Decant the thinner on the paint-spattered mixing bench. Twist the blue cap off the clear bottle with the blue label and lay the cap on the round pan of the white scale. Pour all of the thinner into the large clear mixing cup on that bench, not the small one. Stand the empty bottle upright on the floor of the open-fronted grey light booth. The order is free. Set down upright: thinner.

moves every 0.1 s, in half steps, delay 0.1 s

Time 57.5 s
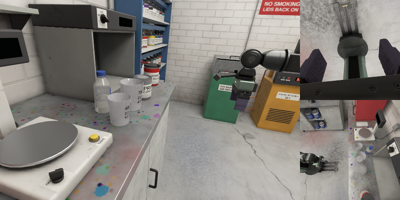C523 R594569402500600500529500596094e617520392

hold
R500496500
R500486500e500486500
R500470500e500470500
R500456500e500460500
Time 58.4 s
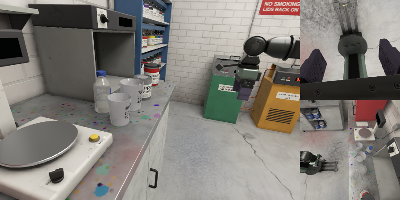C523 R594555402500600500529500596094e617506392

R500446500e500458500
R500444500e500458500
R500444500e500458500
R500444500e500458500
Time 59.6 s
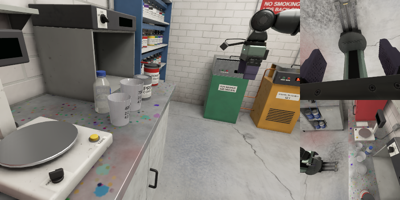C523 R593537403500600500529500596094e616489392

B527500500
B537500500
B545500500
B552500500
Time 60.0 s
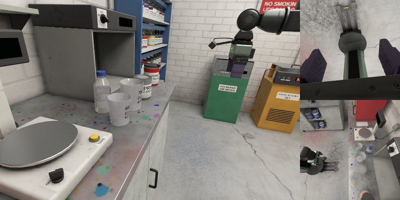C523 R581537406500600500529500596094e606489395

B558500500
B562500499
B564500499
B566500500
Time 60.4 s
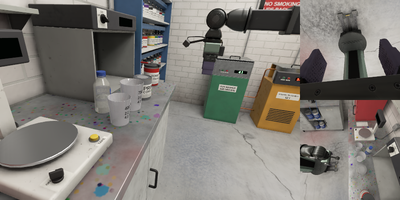C523 R555537414500600500529500596094e582489403

B565500500
B562500500
B558501500
B553501500
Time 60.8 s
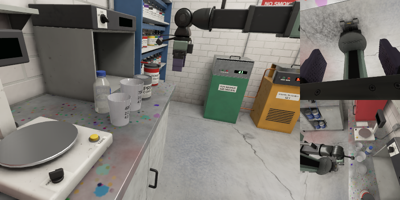C523 R525537423500600500529500596094e548489413

B546499500
B538500500
B529501500
B519500500
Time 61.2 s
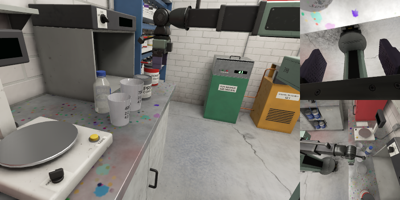C523 R509537428500600500529500596094e534489417

B509500500
hold
hold
R500500500
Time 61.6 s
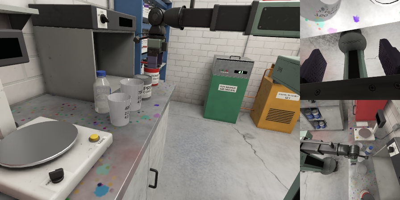C523 R506537429500600500529500596094e528489419

hold
hold
hold
R495500498500512500482
R487500495500526500500
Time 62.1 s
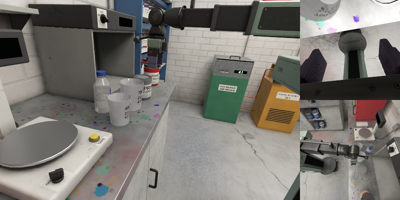C523 R506537429500600500533500595094e528489418

R475500491500548500500
R465500488500570500500
R457500485500584500500
R453500485500592500500
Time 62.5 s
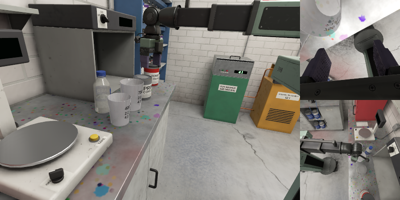C523 R499537427500600500568500574076e524489417

R450500484503594501500
R450500484503594501500
R451500481500594500500
R449500482500596500500
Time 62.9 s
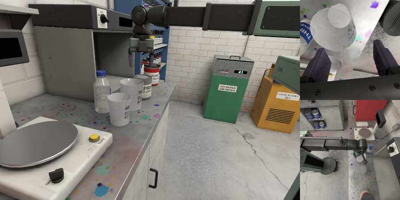C523 R487537422501600501600499501076e510489414

R447500483501596502500
R445500481501594502500
R440500481501594502500
R436500481501594502500
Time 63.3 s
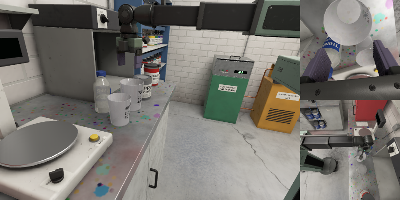C523 R476537419501600501580500440076e501489411

R431500479501594502500
R425500481498590501500
R426500483498576501500
R434500486501560502500
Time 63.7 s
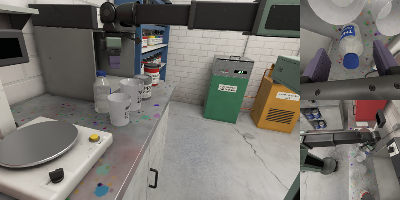C523 R460537414501600500523500403076e486489408

R452500489501540502500
R472500494499522503500
R488500496499510503500
R497500499
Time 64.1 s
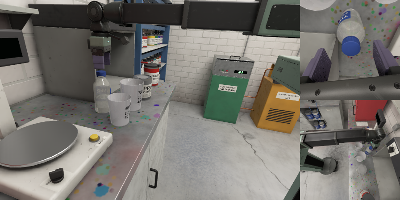C523 R451537412500600500495500400076e475489407

R500500500500500500500
hold
hold
R500510500e500510500
R500526500e500526500
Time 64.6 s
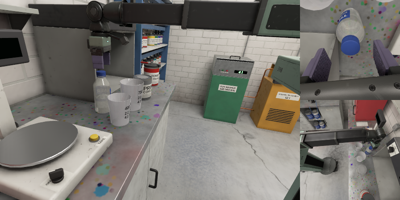C523 R451538412500600500495500400076e475489407

R500540500e500538500
R500540500e500540500
R500530500e500530500
R500514500
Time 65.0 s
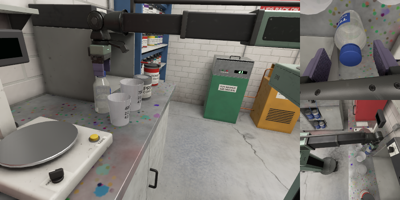C523 R451545412500600500495500400076e475496407

hold
hold
R498498501500500500490
R494500500
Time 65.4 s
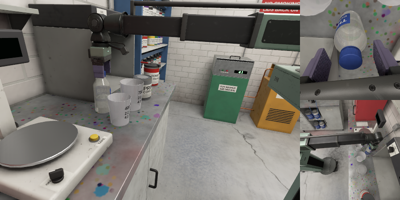C523 R451546412500600500495500400076e475497407

R492500501
R492500501500500500460
R496500502500500500460
R498500501500500500460
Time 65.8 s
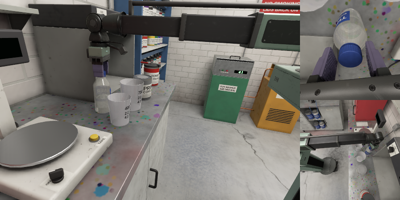C523 R449546413500600500495500400045e474498407

R500500500500500500462
hold
hold
hold
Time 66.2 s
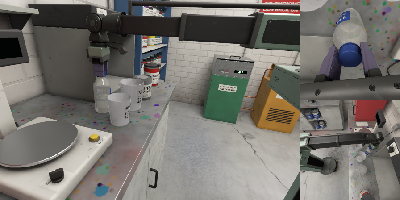C523 R449546413500600500495500400037e474498407

R500502500
R500504500
hold
hold
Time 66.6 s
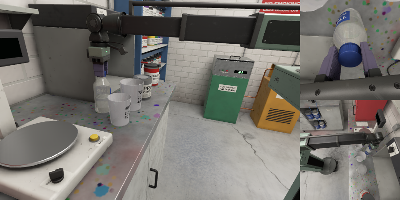C523 R449546413500600500495500400037e473498407

R498504501499486498500
R498504501500472500500
R498504501500456500500
R498504501500442500500
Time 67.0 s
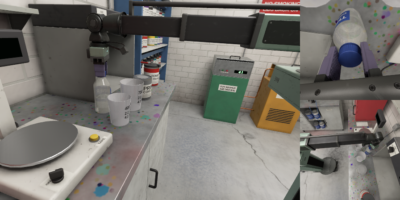C523 R449546412500600500510500400037e473498407

R498504501500438500500
R496504502501442497500
R496502502501462497500
R496502502500486500500
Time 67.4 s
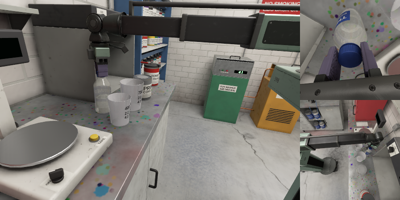C523 R449547413500600500550500413037e473498407

R498502501
hold
hold
R498504501
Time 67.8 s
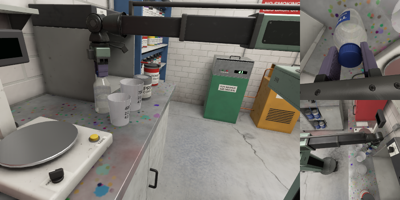C523 R449547413500600500552500415037e474498407

R498506501
hold
hold
R498506501499488498500
